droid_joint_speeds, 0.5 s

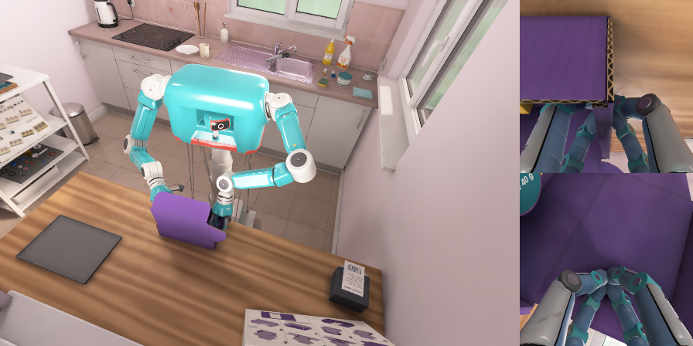R joints 17 24 -34 114 18 -37 41, 494 -64 1000, 74 61 -27, 49 -22 85, 0, tips 0 -7 123, 8 0 124, 0 6 124, -8 0 123. L joints 77 40 -97 111 46 -66 52, 448 120 910, 43 -4 -90, -58 75 -31, 10, tips 0 10 122, 13 0 122, 0 -13 122, -11 0 122. Torso joints 535. Base. Camera 991 290 1840, -69 -5 -72, -16 98 10

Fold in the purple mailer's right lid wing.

[-0.04, -0.28, 0.08, -0.17, -0.33, 0.06, 0.03, 1.00, 0.000, 0.000, 0.000, 0.002, 0.000, -0.001, 0.000, 0.000, 0.000, 0.000, 0.000, 0.000, 0.00, 0.00, 0.00, 0.00, 0.00, 0.00, 0.00, 1.00, 0.000, 0.000, 0.000, 0.000, 0.000, 0.000, 0.000, 0.000, 0.000, 0.000, 0.000, 0.000, 0.000, 0.000, 0.000, 0.000]
